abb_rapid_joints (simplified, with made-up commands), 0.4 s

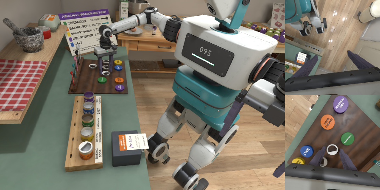R joints 99 117 -114 105 -98 75 -97, 213 -593 37, 0 0 -100, 100 -4 0, 61. L joints 117 66 -84 116 -65 112 -125, 348 301 331, 0 0 -100, 0 100 0, 128. Torso joints 292. Base. Camera 757 314 684, -56 -56 -62, -76 64 11
T_ROB_R: MoveAbsJ [99.1,116.8,-114.4,105.3,-98.3,75.3,-97.0], v10, fine, tool0;
T_ROB_R: g_MoveTo 60.8;
T_ROB_L: MoveAbsJ [117.0,66.1,-83.9,115.9,-65.3,112.1,-124.7], v10, fine, tool0;
T_ROB_L: g_MoveTo 128.0;
Set_torso [292.1];
Set_base [0.0,0.0,0.0];

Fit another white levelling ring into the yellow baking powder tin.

T_ROB_R: MoveAbsJ [98.7,116.2,-116.0,104.6,-98.5,73.2,-96.9], v30, fine, tool0;
T_ROB_R: g_MoveTo 50.5;
